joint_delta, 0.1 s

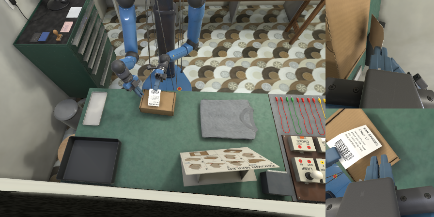R joints -1 26 109 30 -112 -40, 587 -102 171, 30 48 -83, 85 -53 0, 6. L joints -40 -8 120 -42 -43 132, 520 -15 138, 96 -20 -21, 21 -1 98, 0. Torso joints 606. Base. Camera 1125 136 1088, -44 -9 -90, -8 100 -6

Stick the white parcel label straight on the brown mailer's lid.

R501500498501502499502 L504497500505509492499 B500500500
